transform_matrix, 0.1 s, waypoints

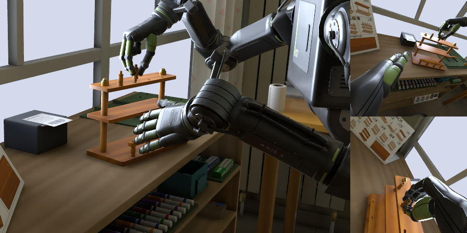R 470 -141 213, 6 9 -99, 91 40 9, 3, tips 14 39 124, 23 59 125, 6 54 125, -10 43 56, -22 41 51. L 336 203 158, -34 -74 -58, -93 37 7, 30, tips 56 -104 74, 27 -144 96, 4 -153 102, -18 -145 97, -40 -123 85. Base. Camera 372 1247 469, 0 -97 -26, -100 -1 6
right matrix: -0.406 0.912 0.064 0.470 0.912 0.400 0.089 -0.141 0.056 0.094 -0.994 0.213; gripper: 0.003; thumb: 0.014 0.039 0.124; index: 0.023 0.059 0.125; middle: 0.006 0.054 0.125; ring: -0.010 0.043 0.056; little: -0.022 0.041 0.051
left matrix: -0.158 -0.928 -0.339 0.336 -0.557 0.367 -0.745 0.203 0.815 0.071 -0.575 0.158; gripper: 0.030; thumb: 0.056 -0.104 0.074; index: 0.027 -0.144 0.096; middle: 0.004 -0.153 0.102; ring: -0.018 -0.145 0.097; little: -0.040 -0.123 0.085
base: 0.000 0.000 0.000

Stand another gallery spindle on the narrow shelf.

right matrix: -0.406 0.912 0.060 0.470 0.913 0.401 0.078 -0.141 0.047 0.086 -0.995 0.209; gripper: 0.000; thumb: 0.016 0.046 0.122; index: 0.023 0.053 0.123; middle: 0.006 0.053 0.125; little: -0.022 0.042 0.052
left matrix: -0.168 -0.925 -0.342 0.337 -0.558 0.375 -0.740 0.203 0.813 0.067 -0.579 0.158; gripper: 0.029; thumb: 0.056 -0.103 0.076; little: -0.040 -0.124 0.084
base: 0.000 0.000 -0.001
